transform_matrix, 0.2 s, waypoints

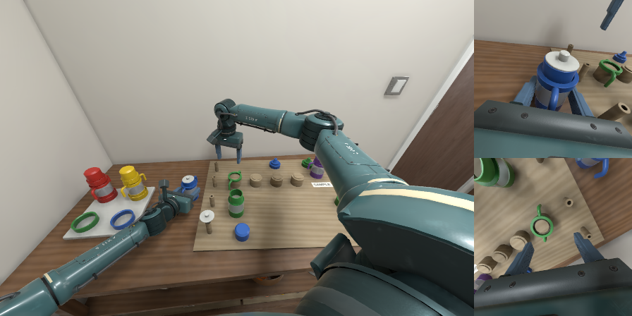R 574 -337 963, 4 -6 -100, 83 55 0, 78. L 596 -159 866, 63 -72 -30, -76 -65 -1, 57. Base. Head -35 34. Camera 102 -50 1334, 68 -47 -56, -57 -82 0
right matrix: -0.551 0.834 0.042 0.574 0.832 0.552 -0.058 -0.337 -0.072 0.003 -0.997 0.963; gripper: 0.078
left matrix: 0.190 -0.756 0.627 0.596 -0.234 -0.655 -0.719 -0.159 0.953 -0.010 -0.302 0.866; gripper: 0.057
base: 0.000 0.000 0.000
head: -0.607 0.592

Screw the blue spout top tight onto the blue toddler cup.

right matrix: -0.550 0.833 0.060 0.567 0.829 0.553 -0.081 -0.392 -0.100 0.005 -0.995 0.955
left matrix: 0.185 -0.755 0.629 0.595 -0.242 -0.656 -0.715 -0.159 0.952 -0.020 -0.304 0.866; gripper: 0.047
head: -0.591 0.596
